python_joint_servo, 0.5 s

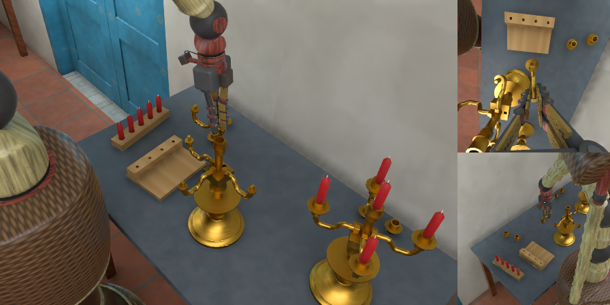R joints 9 6 33 105 -11 32 71, 506 -102 998, 3 -11 -99, 94 33 -1, 11. Torso joints 294. Base. Camera -22 -741 1700, 48 53 -70, 77 -64 4
arm.servo_j([0.155, 0.113, 0.584, 1.841, -0.189, 0.564, 1.239])
arm.gripper.move(0.011)
torso.move(0.294)
base.move(0.000, 0.000, 0.000)

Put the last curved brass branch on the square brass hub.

arm.servo_j([0.194, 0.167, 0.604, 1.739, -0.284, 0.696, 1.990])
arm.gripper.move(0.000)
